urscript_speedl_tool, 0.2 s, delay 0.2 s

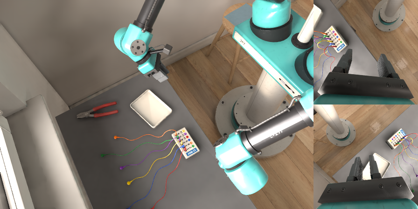R -50 855 571, 57 78 -25, -9 -24 -97, 20. L 165 888 266, -3 85 52, 93 22 -30, 66. Camera 1016, -8 88 46, 100 9 0

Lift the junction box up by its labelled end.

speedl(in_tool([-0.016, 0.093, 0.054, -0.34, 0.41, 0.48]), a=5) # right
rq_move(200) # right
speedl(in_tool([-0.050, -0.051, 0.048, 0.33, 0.34, -0.53]), a=5) # left
rq_move(76) # left
